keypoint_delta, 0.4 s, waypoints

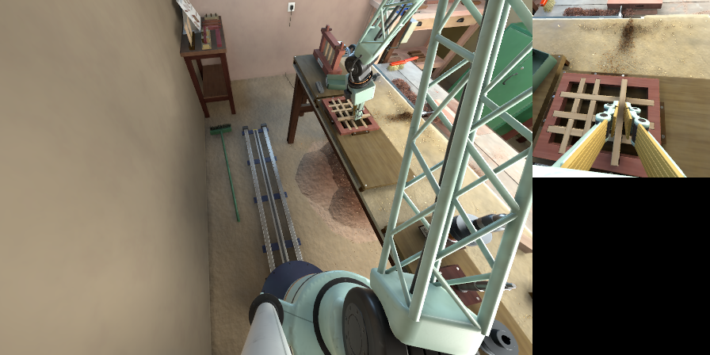R 486 642 777, 40 90 20, 18 14 -97, 14. Base. Camera 688, 0 86 51, 100 0 0

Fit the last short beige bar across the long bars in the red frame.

R500505499503503485498499512 B500500500
